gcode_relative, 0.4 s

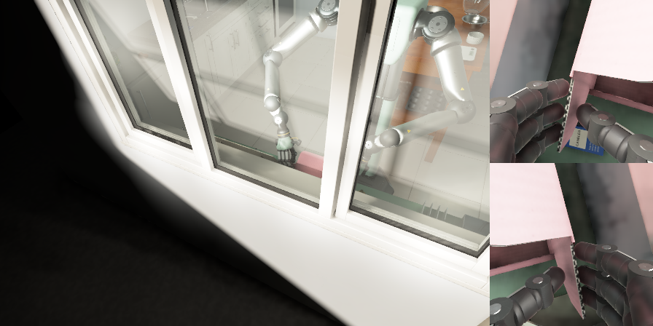R 614 -127 185, 28 41 -87, 96 -7 27, 8, tips 0 -15 145, 23 12 147, 0 11 147, -23 12 147. L 585 128 186, 37 -32 -87, -91 -31 -28, 10, tips 0 14 145, 23 -11 147, 0 -14 146, -23 -12 147. Base. Camera 1530 461 1365, -49 -48 -72, -61 79 -11

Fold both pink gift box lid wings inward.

T1 G91 G1 X-11.6 Y3.0 Z-0.2 A2.6 B10.8 C-18.9 S0.0
T1 M100 (thumb) 0.0 1.2 0.1
T1 M100 (index) 0.0 -1.7 0.1
T1 M100 (middle) 0.0 -2.3 0.2
T1 M100 (ring) 0.0 -2.5 -0.2
T2 G91 G1 X-10.3 Y-5.5 Z-0.5 A-4.6 B10.1 C18.2 S0.6
T2 M100 (thumb) 0.0 0.1 -0.8
T2 M100 (index) 0.0 3.8 0.1
T2 M100 (middle) 0.0 4.6 0.1
T2 M100 (ring) 0.0 -0.4 0.3
